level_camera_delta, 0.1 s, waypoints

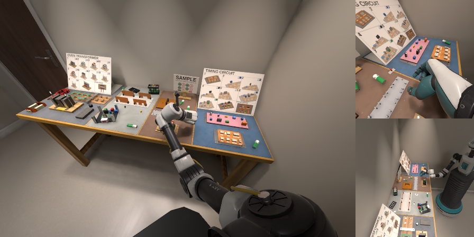R 96 501 569, 4 78 62, 100 0 -6, 18, tips 15 24 125, 15 70 126, 6 44 75, -10 41 66, -21 39 60. Base. Head -30 38. Camera 566, 3 67 74, 100 -4 0

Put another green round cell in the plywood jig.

R500500500500500500499t500500500i500500500m500500500r500501499l500500499 B502504473 E505499
